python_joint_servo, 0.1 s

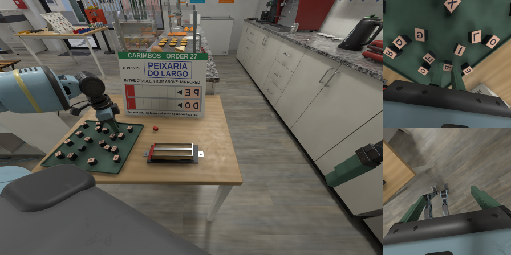R joints 138 52 -80 123 -68 104 -106, 400 -220 214, 0 0 -100, 0 -100 0, 110. L joints -20 99 41 103 93 -78 157, 442 510 29, 1 0 -100, 67 74 1, 19. Torso joints 337. Base. Camera 211 33 440, 64 29 -71, 41 -91 0
right.servo_j([2.415, 0.907, -1.390, 2.140, -1.190, 1.813, -1.847])
right.gripper.move(0.110)
left.servo_j([-0.341, 1.728, 0.722, 1.791, 1.622, -1.370, 2.739])
left.gripper.move(0.019)
torso.move(0.337)
base.move(0.000, 0.000, 0.000)

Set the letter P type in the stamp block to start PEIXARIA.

left.servo_j([-0.334, 1.726, 0.724, 1.792, 1.624, -1.379, 2.739])
left.gripper.move(0.013)
